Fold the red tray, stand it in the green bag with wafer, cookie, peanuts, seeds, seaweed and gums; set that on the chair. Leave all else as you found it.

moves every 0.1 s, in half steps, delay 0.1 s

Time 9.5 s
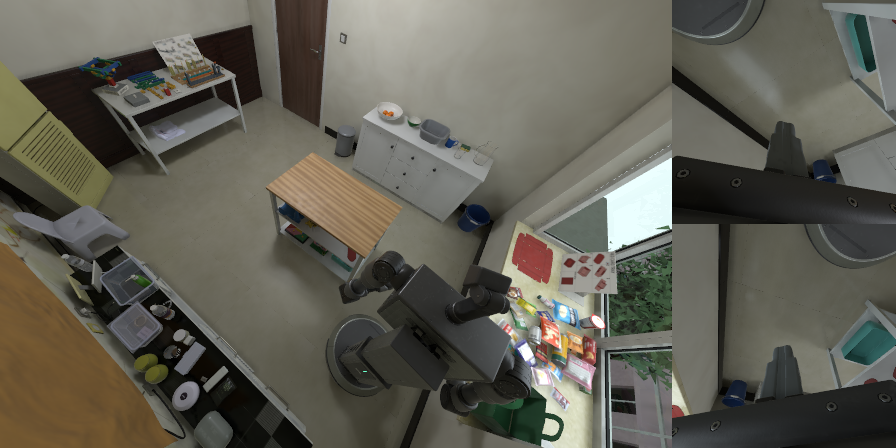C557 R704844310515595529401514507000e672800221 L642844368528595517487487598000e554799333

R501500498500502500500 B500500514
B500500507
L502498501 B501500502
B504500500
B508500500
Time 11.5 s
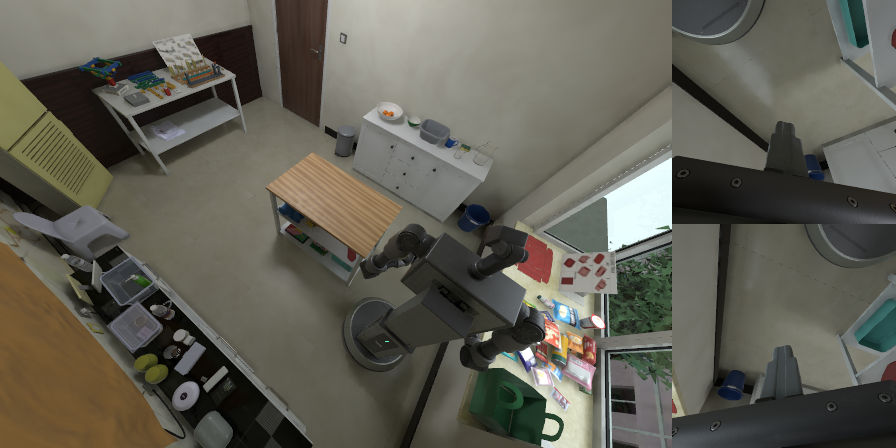C557 R740844355515594529401514505000e712800264 L678844410527595518484486598000e591799374

B564500500
B566500501
B567500501
B571500501
B571500500
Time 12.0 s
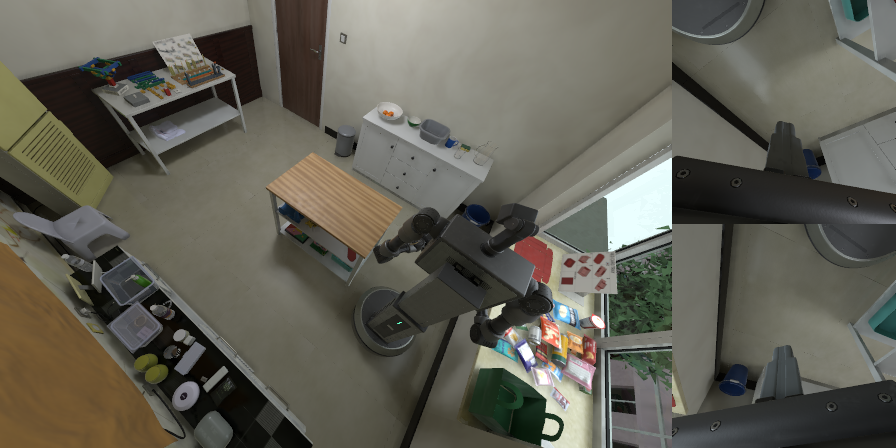C557 R761844378515595529401514505000e731800285 L699844434527595518484486598000e609800395

B574500500
B574500501
B576500501
B578500501
B577500500
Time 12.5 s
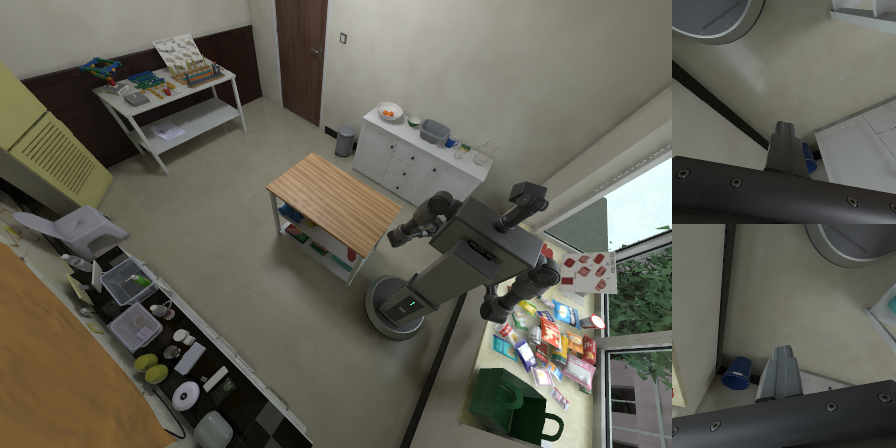C557 R790844411515595529401514505000e762800320 L727844466527595518483487598000e640799430

B579500500
B578500500
B579500501
B578500501
B579500501
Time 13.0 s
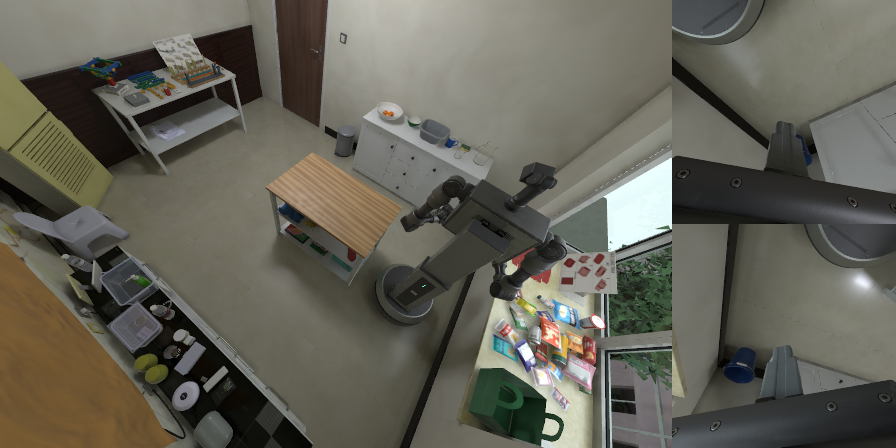C557 R815844439515595529401514505000e784800345 L752844494527595518483487598000e662800454

B579500501
B576500501
B576500500
B575500500
B573500500
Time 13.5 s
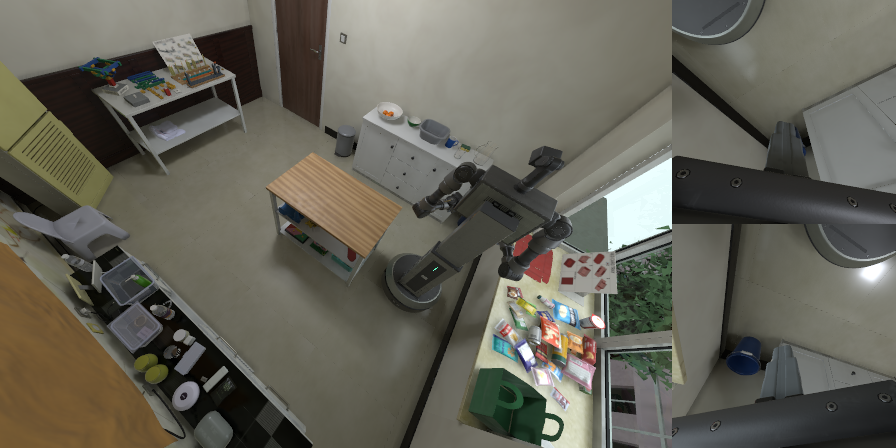C557 R845844473515595529401514505000e817800382 L782844528527595518483486598000e695800491

B571500501
B571500501
B569500501
B567500500
B564500500
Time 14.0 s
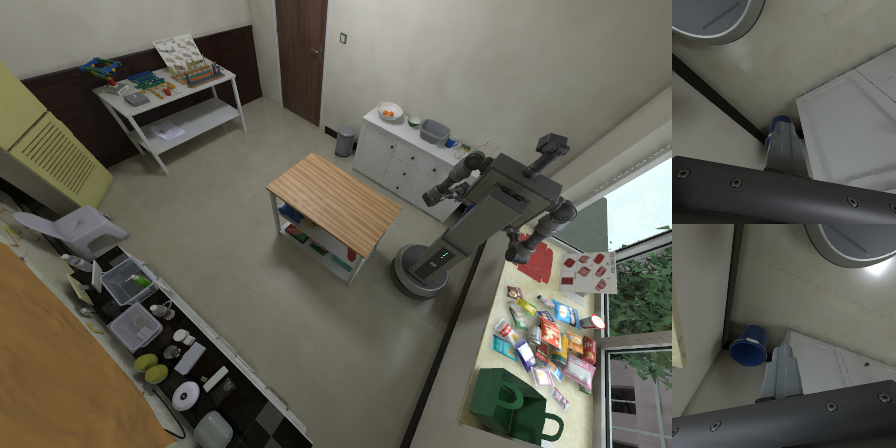C557 R869844501514595529401514504000e841800410 L806844556527595518483487598000e719800519

B562500500
B558500501
B556500501
B553500500
B551500500
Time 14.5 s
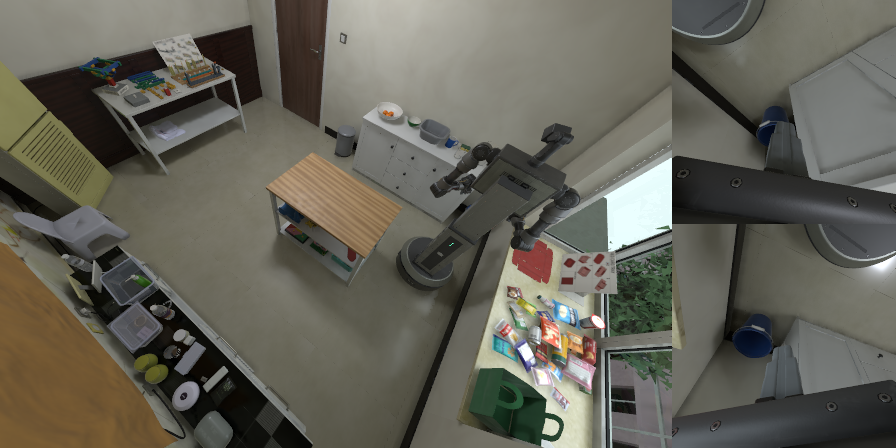C557 R889844524515595529401514504000e862800433 L826844579527595518483486598000e739800542

B546500500
B544500501
B541500500
B537500500
B533500500
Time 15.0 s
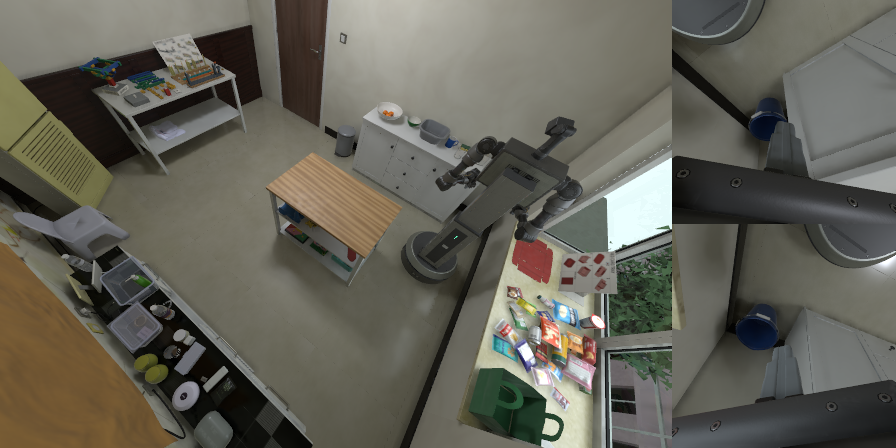C557 R904844541514595529401514504000e877800450 L841844596527595518483487598000e754800559

B530500501
B526500500
B521500500
B517500500
B513500500
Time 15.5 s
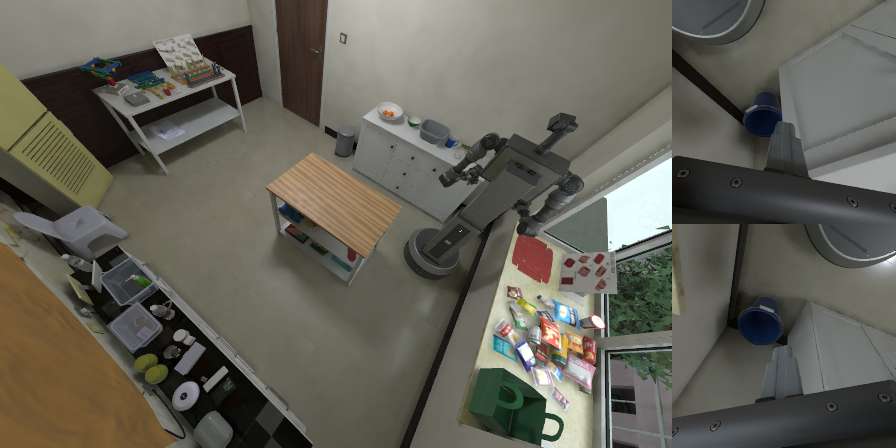C557 R913844551514595529401514504000e885800460 L849844606527595518483487598000e762800568

B510500500
B506500500
B502500499
B501500495
B501500488
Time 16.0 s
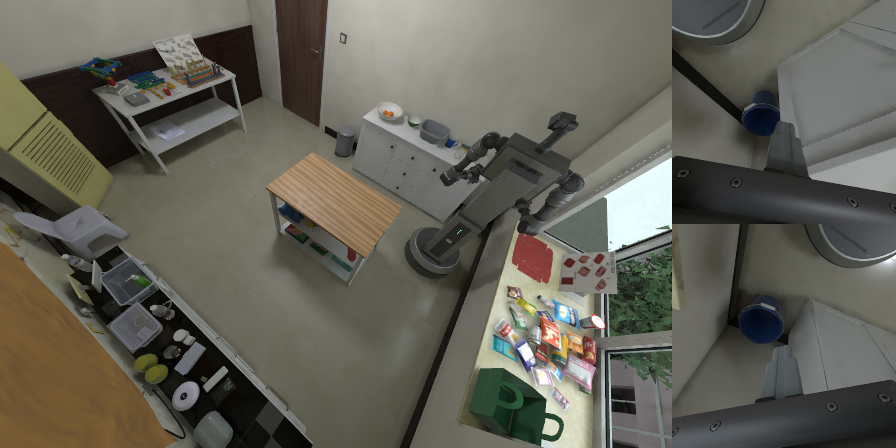C557 R915844552515595529401514504000e887800462 L852844608527595518483487598000e765800571

B503500479
B504500472
B505500465
B505500458
L501500498 B506500452
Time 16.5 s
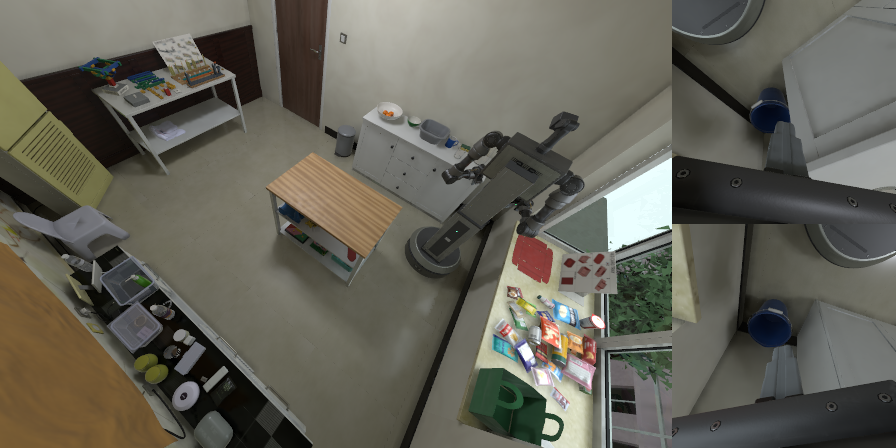C557 R919844546517595528402514514000e884800458 L861844606529595515492487599000e770799576

R499500498 L501500498 B508500447
B509500441
B509500435
B509499430
B510499426
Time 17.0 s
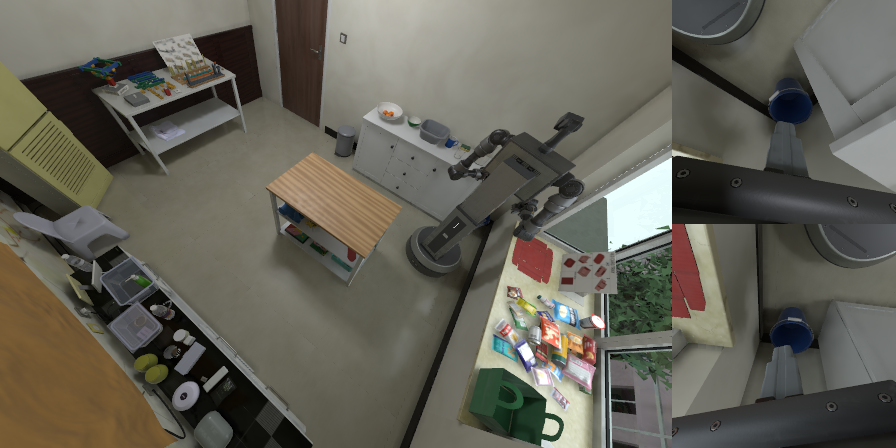C557 R927844526523595523408514537000e871799449 L885844599531595508516487598000e791800592

B511499423
R501500498 B511499420
L502500501 B512499417
B512499415
L501500498 B512499415
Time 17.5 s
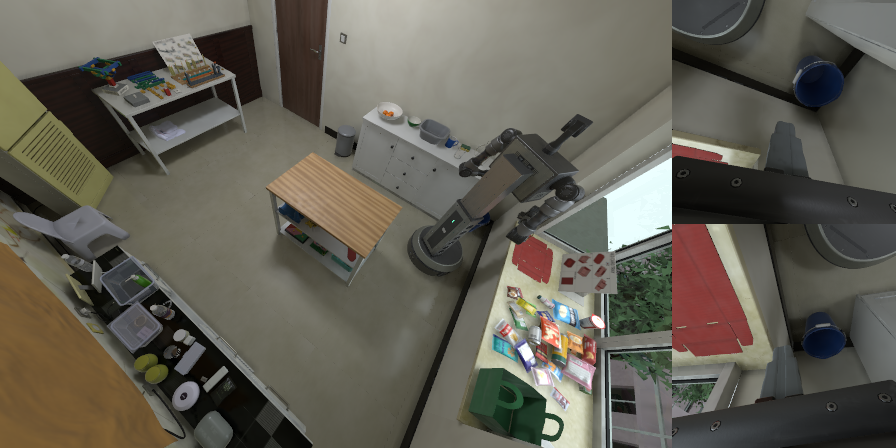C557 R929844500529595515423514562000e853799443 L912844582532595498544487589000e820800604

B512499414
B512499414
B512499415
B512499415
B512499416
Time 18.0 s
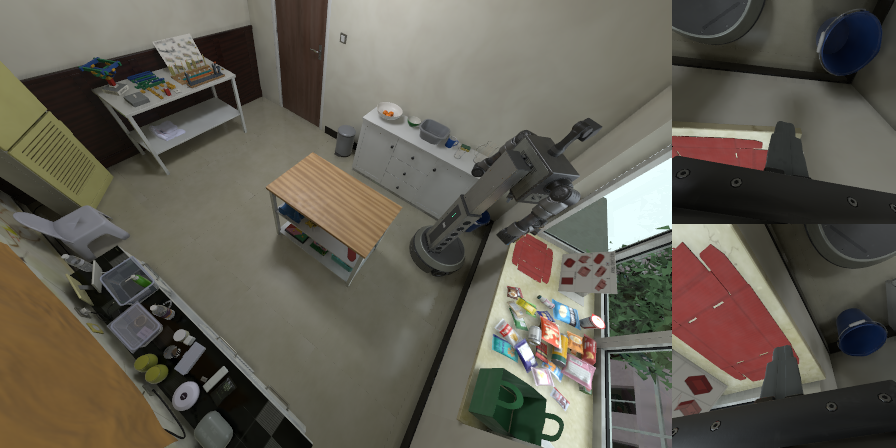C557 R924844473532595505446514583000e834799443 L932844556530595488569487571000e852800606

B511499419
B510499424
B510499427
B510499431
B509499436
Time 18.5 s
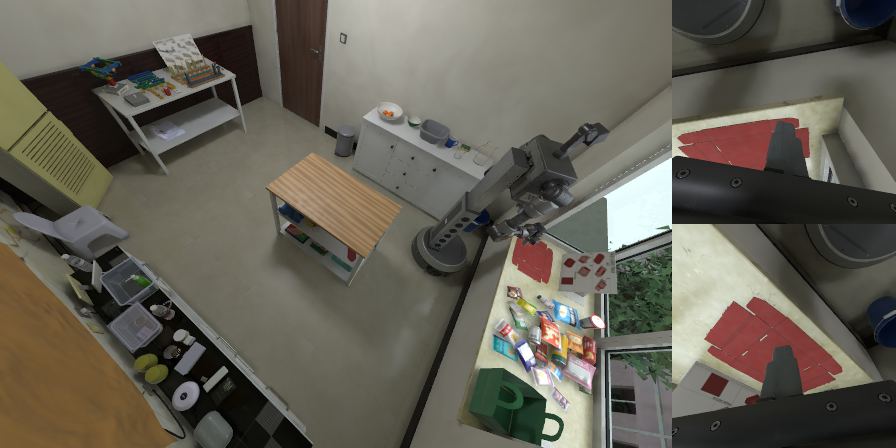C557 R914844453533595497468514594000e820799446 L943844532526595481585487551000e875800601

R502500501 B508499441
B507499448
B507499454
L499500502 B506499461
B504500468
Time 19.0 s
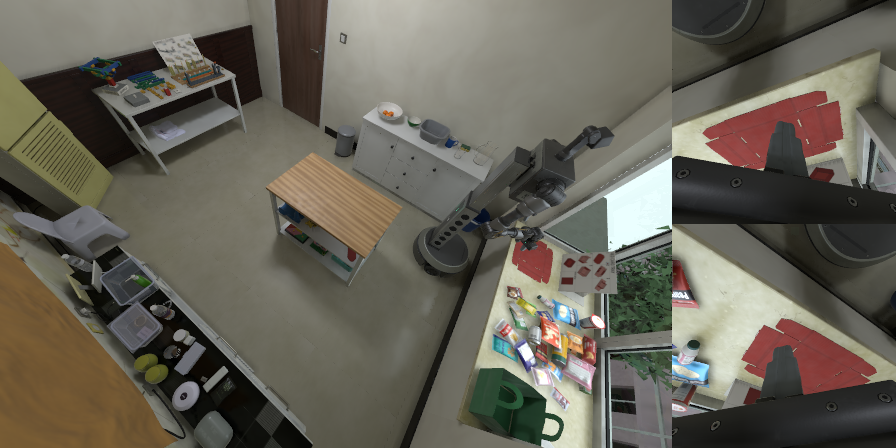C557 R902844439531595490489514598000e808800453 L947844510522595476594486532000e897800590

B503500474
L499498502 B502500481
B502500489
R502500501
hold
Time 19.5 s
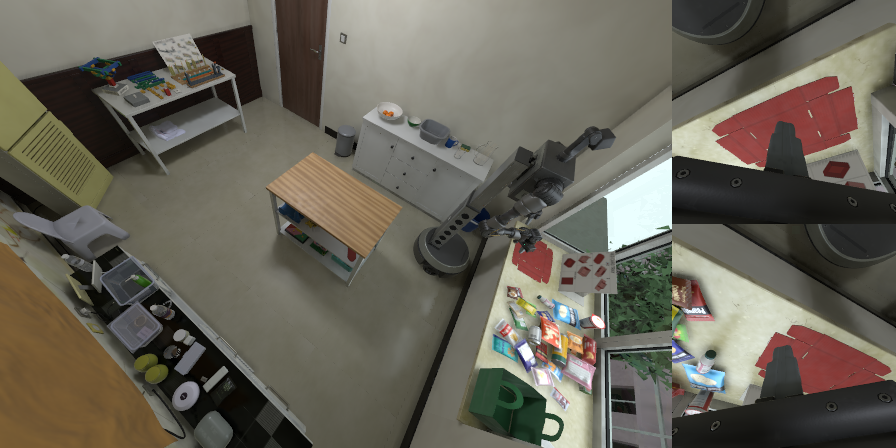C557 R898844436531595488495514599000e805800455 L947844504520595475595486526000e902800587

hold
hold
hold
R500506500 L500506500
R500518500e500518500 L500518500e500518500
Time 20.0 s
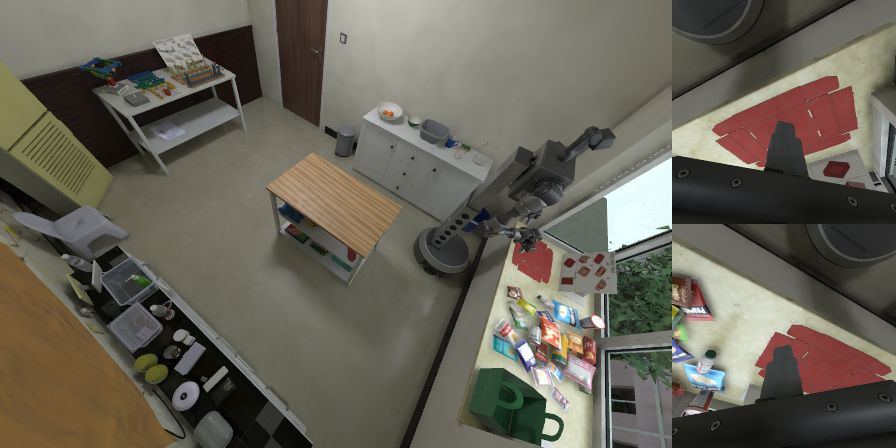C557 R898844436531595488495514599000e805800454 L947844504520595475595486527000e901800587

R500534500e500536500 L500534500e502536501
R500548500e500546500 L500548500e500546500
R500552500e499544498 L500552500e494544498
R500550500e499542498 L500552500e494544498
R500546500e500544500 L500546500e498544499
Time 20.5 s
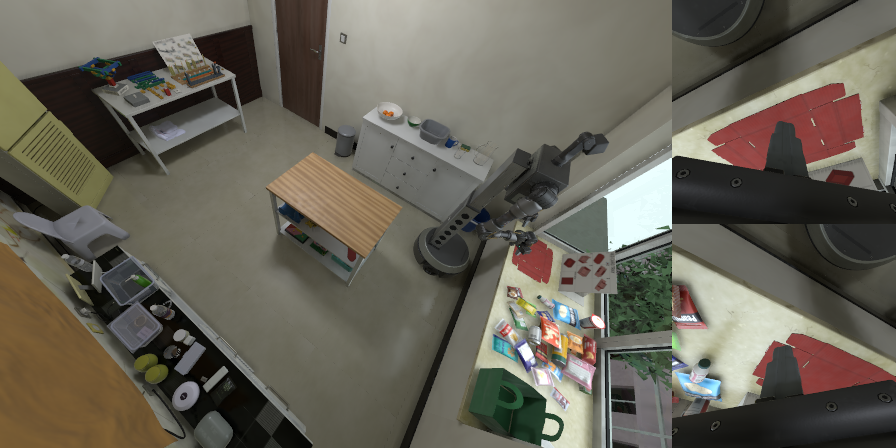C557 R898856436530595488495514599000e805810454 L947856504520595475595487527000e900810587

R500542500e501544502 L500540500e502542501
R500540500e499544502 L500540500e502544501
R500542500e500544500 L500542500e500544500
R500538500e500542500 L500538500e502542501
R500530500e501542502 L499530502e508542502
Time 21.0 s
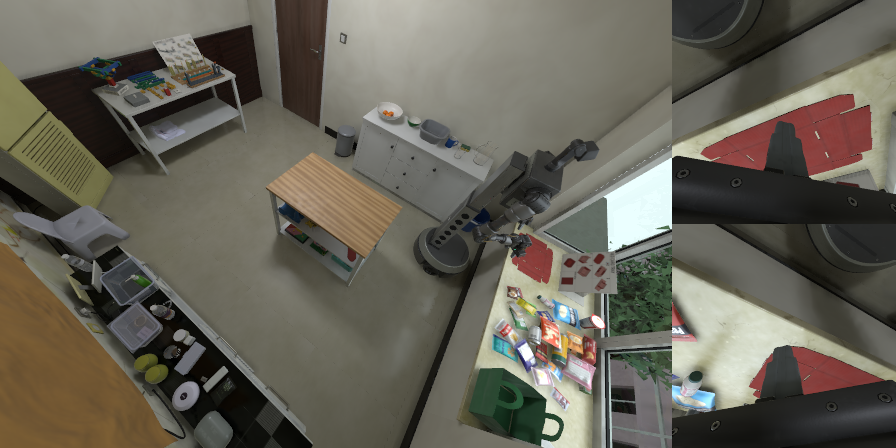C557 R898867436530595488495514599000e805821454 L947867504520595475595486527000e901821587

R500514500e501528502 L500516500e508526502
R500504500e502510501
Re501498498
hold
hold
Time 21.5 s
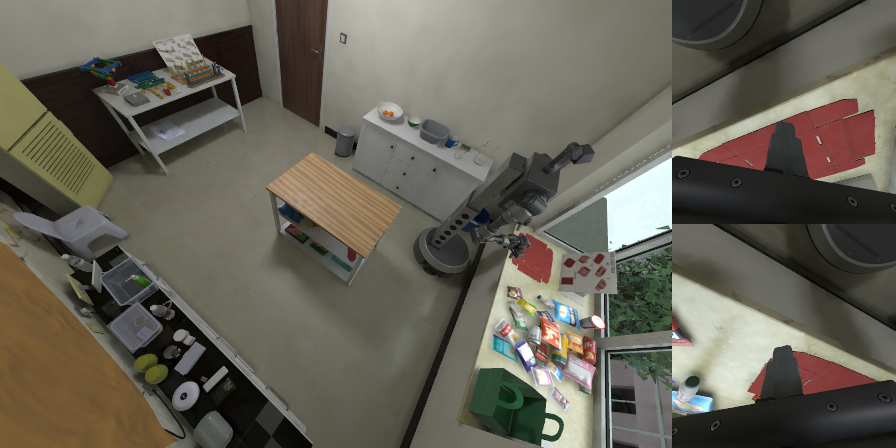C557 R898869436531595488495514599000e805825454 L947869504520595475595486527000e901825587

hold
B507500498
B518500496
R502502499 B524500495
B517500497
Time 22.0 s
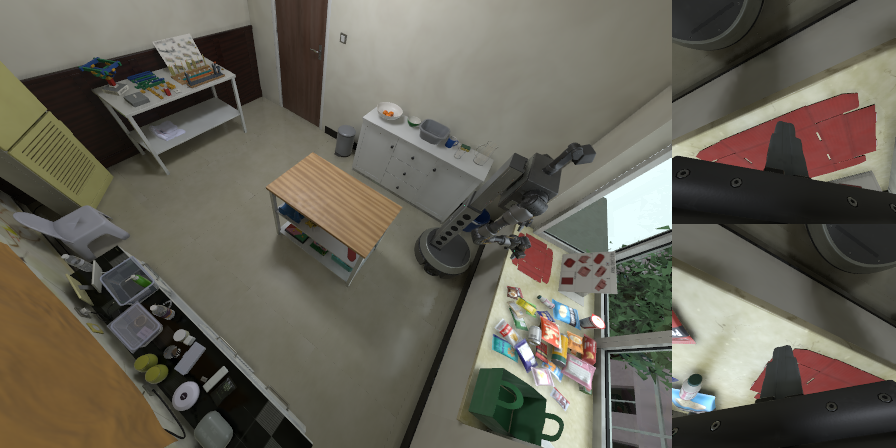C557 R902869432531594488496514599000e809825451 L951869500520595475596486526000e907825583

hold
hold
hold
hold
hold
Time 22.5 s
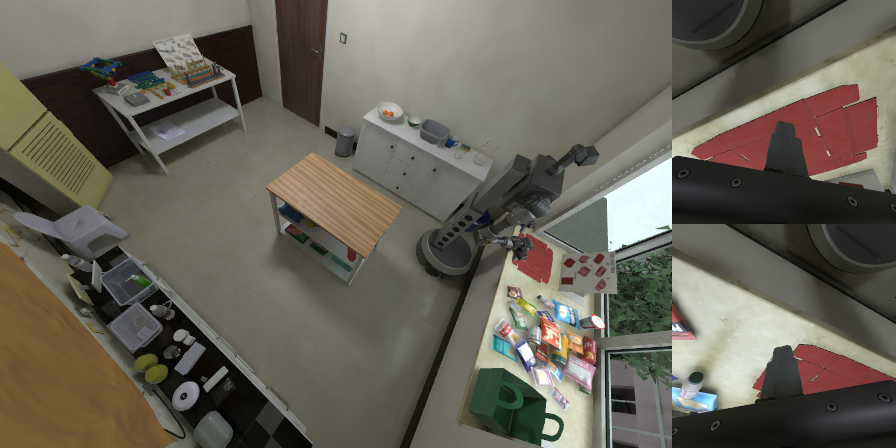C557 R903869431531594488496514599000e810825450 L952869499520595474596486525000e908825582

hold
hold
R506500502499496502500 L504500499502504499500
R546510500497478510500 L538510490511522499500
R589520500495458517500 L574520479519540499500
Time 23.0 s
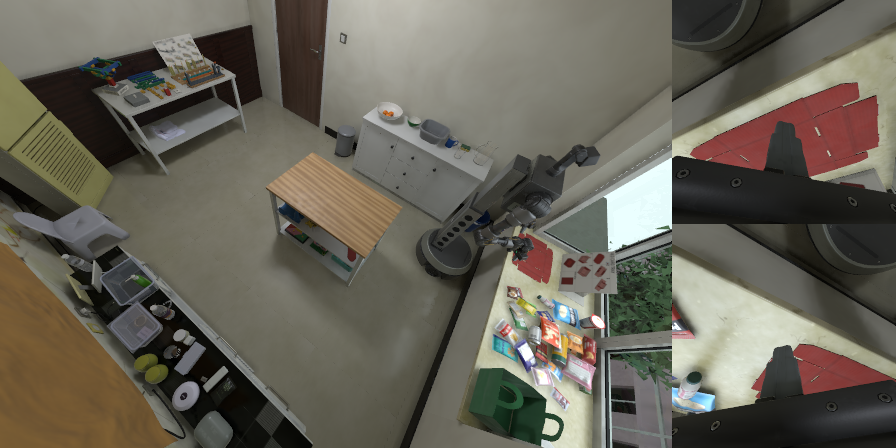C557 R906870431529595489490514598000e815826451 L956869498520595476597485519000e907826577

R612524500494446521500 L588526474523550500500
R614524500494444521500 L594524474525554499500
R613522502492444521500 L594524476523554498500
R612520502492446521500 L596522477523554498500
R608522499492446521500 L594524476521554498500
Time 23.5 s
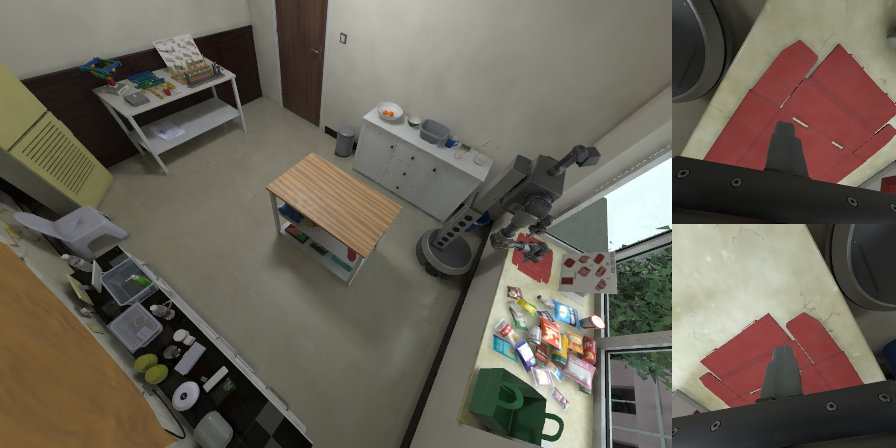C557 R936876431514599494442513580000e852826446 L979876491512599489594485470000e918828552

R602528499492450521500 L592528476521552500500
R577552500495462519500 L569554482518540503500
R549576501498478514500 L544576489515526506500
R519572499 L517570498509512505500
R502548499500498500500 L502544499
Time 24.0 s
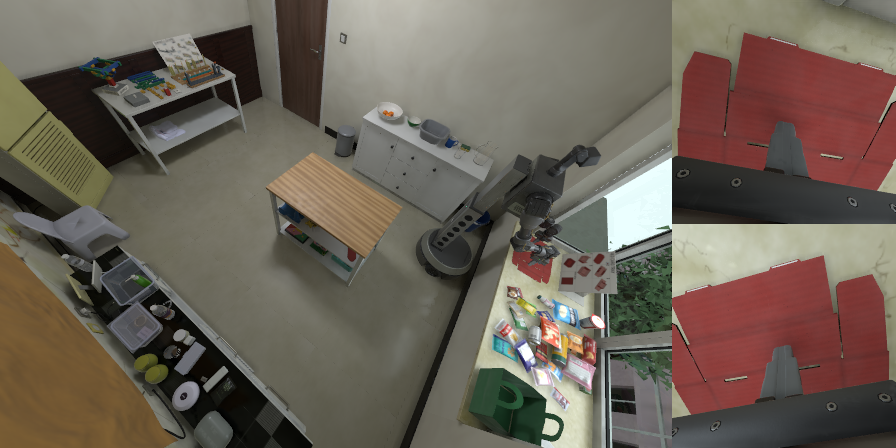C557 R954890431501600493420505559000e878817439 L995890487507600501580495440000e939823542

R488524497 L490522499
R478512496 L478512496
R458512493 L458512493
R441512488 L441512490
R428512484 L425512486
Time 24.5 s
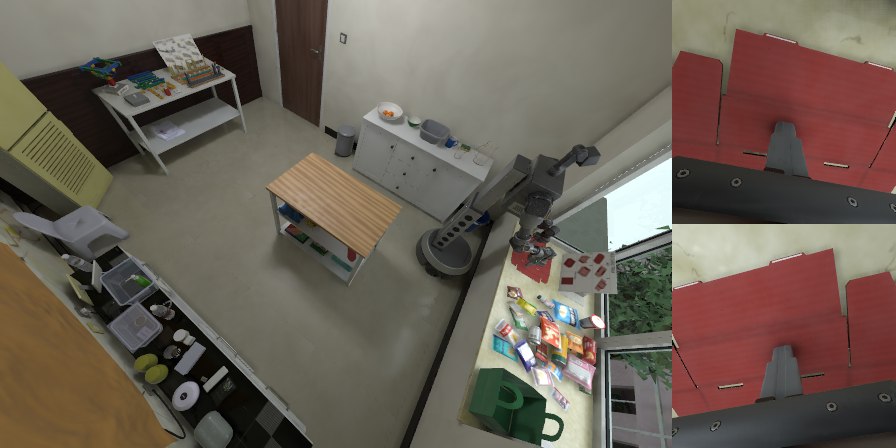C557 R948891430503600493419507559000e871820438 L990891486508600501580494440000e936824544

R421512485 L421514485
R427512486 L427514486
R437512487 L437512489
R451512489 L448512494
R463512492 L460514495
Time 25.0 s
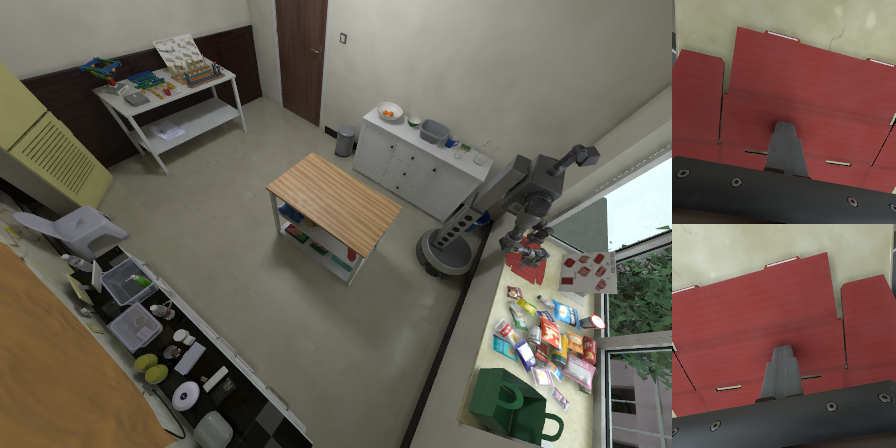C557 R934891427503600493420507559000e856825439 L975891483509600501580494440000e929826547

R476512496
hold
L490512499
hold
R491508493501500504512 L496508499501500502512
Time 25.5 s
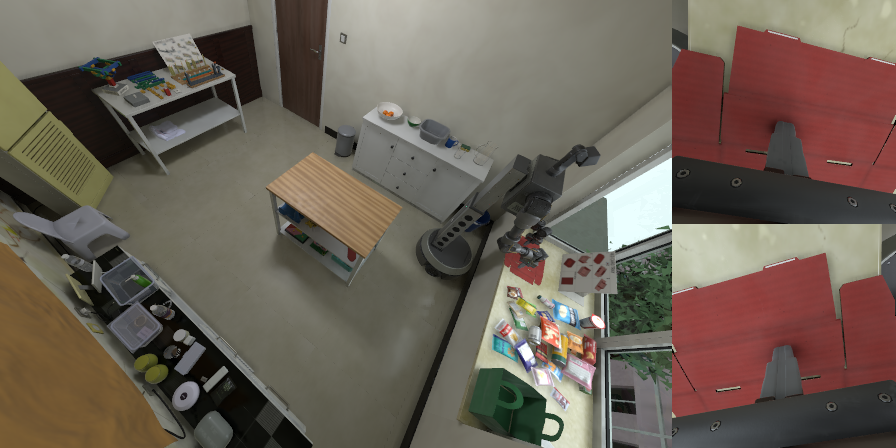C557 R932892426503600493420507559000e855825439 L973891482508600501580494440000e929826547

R507488467501498504500 L526490495
R526470435501496504500 L565472491501502502500
R547468403501496504500 L602468485499504502500
R556480395501494504500 L616480484499504502500
R562486388501494504500 L627486485499504502500
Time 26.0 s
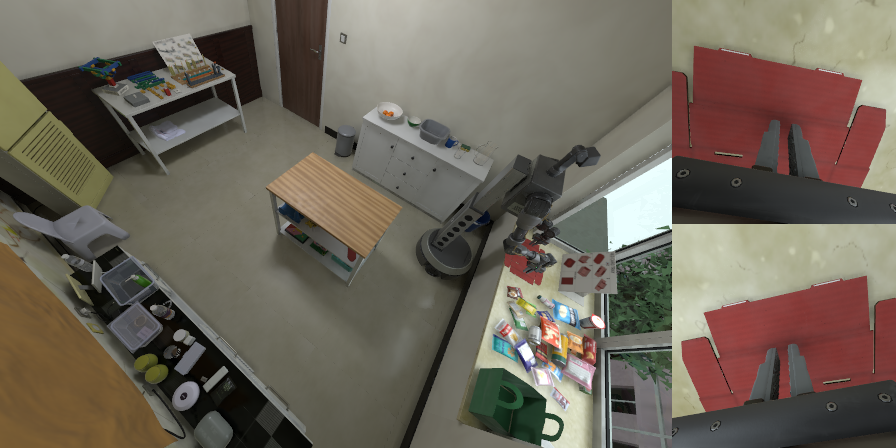C557 R938887412500600494418503557012e863823436 L988887480507600501579495439012e934824541

R561494392501494502500 L625492485502504501500
R553514405500496500500 L608512484502504501500
R542536422497496497500 L589534487
R524540457497498497500 L548540492500502500500
R510530486 L516530496
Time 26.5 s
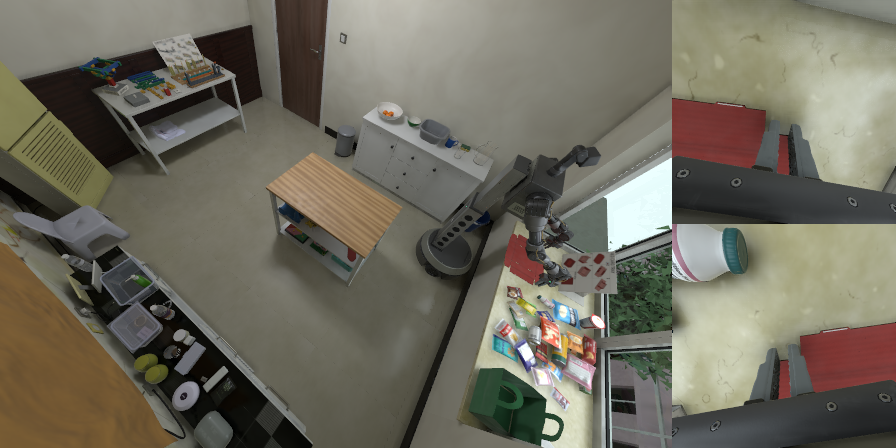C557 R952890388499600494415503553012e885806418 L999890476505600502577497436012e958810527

R508516517 L487516486
R515506529 L478508475
R516506525 L480508476
R510506515501500498500 L488506484498500499500
R510500515497498489500 L488500484491502493500e467528516
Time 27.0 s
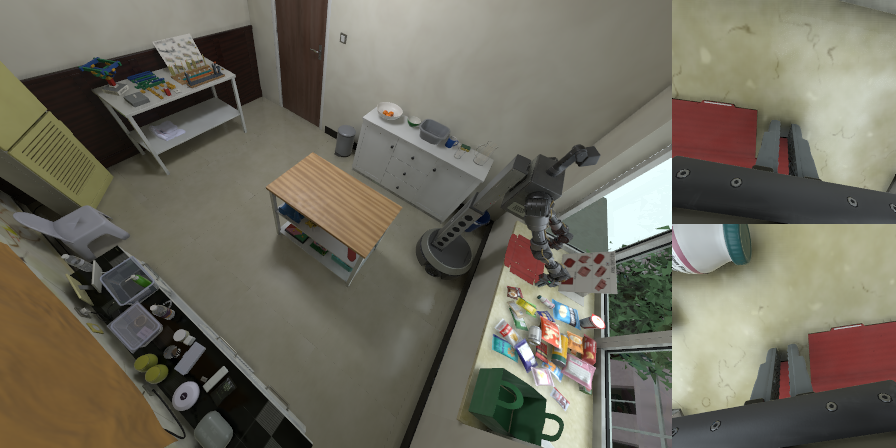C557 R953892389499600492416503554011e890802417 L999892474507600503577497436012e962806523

R509492513493498479500 L487492486483502487500
R508488515488498470500e415564524 L487488486475502477500
R507484519482498466500 L487484486472500474500
R508482523488510476500 L483482485480490482500
R510478524497520487500 L481480485489480493500
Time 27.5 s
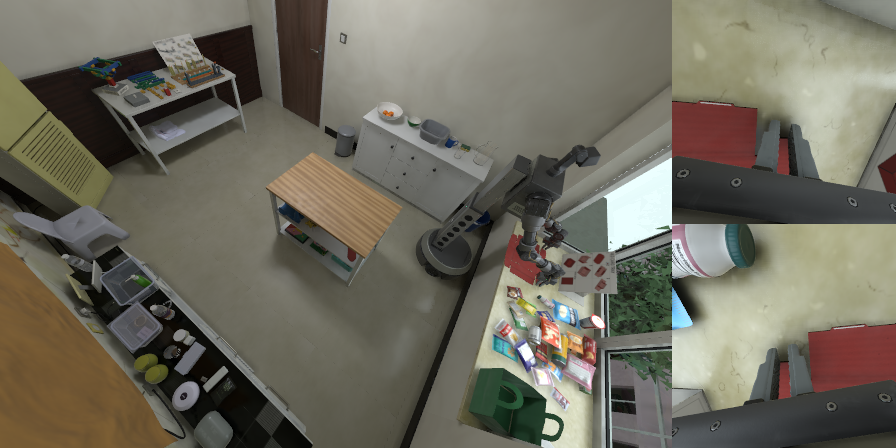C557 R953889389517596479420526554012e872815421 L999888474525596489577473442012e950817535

R514472525504516495500 L483472481496484501500
R515464527 L479464478
R520454533 L475454470
R523450537 L474452468
R531454538503494497500 L474456458498508501500
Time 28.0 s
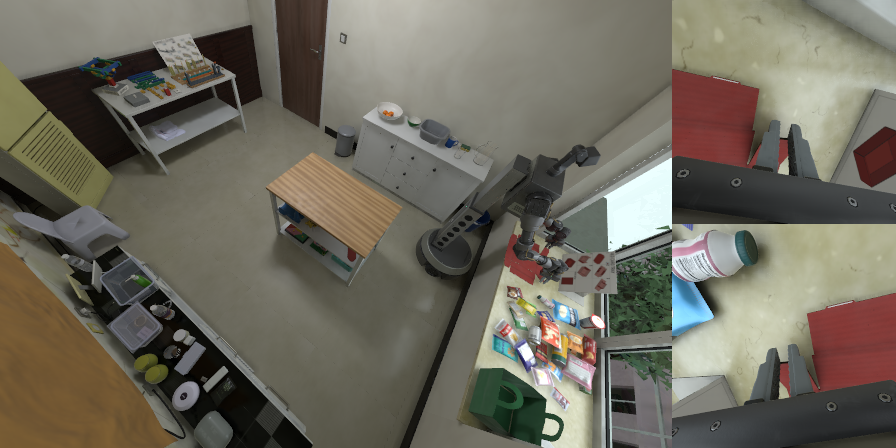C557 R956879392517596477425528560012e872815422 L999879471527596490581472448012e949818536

R537462537502490499500 L476462452498512501500
R539470540502492499500 L474468451
R535480547 L469478454
R534494551 L462494450
R535508553 L462510448
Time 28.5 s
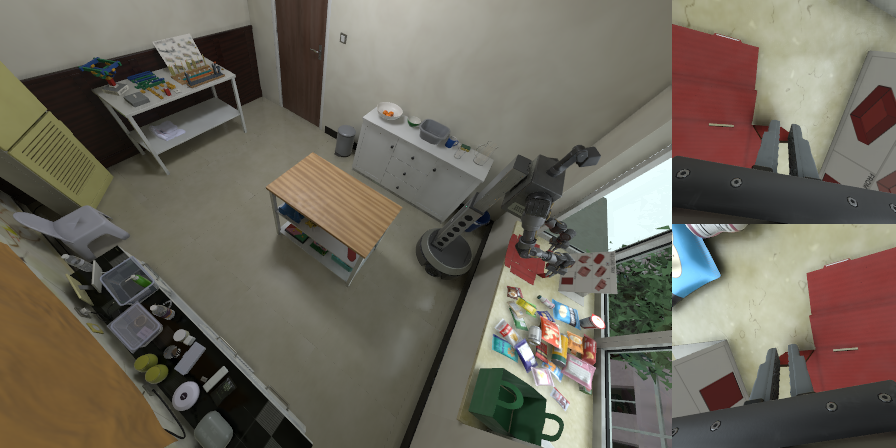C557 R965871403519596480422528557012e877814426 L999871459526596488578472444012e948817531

R536528551 L462530448
R535544547 L465544453
R525554536 L474552466
R518556526 L482556476
R514558518 L486556482
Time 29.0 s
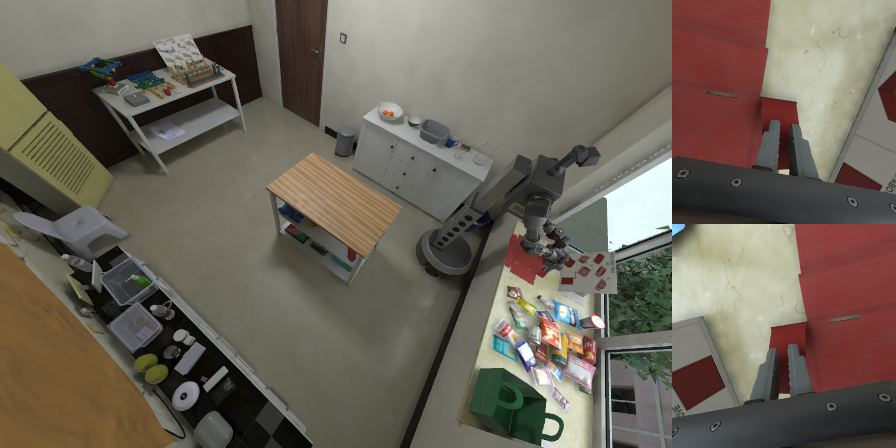C557 R973881414519596480422528557012e886810431 L997881448526596488578472444012e947815522

R512550516 L488550484
R506532510 L492532492
R501506502 L499506498
R498474499 L502474501
R494446492 L506446508
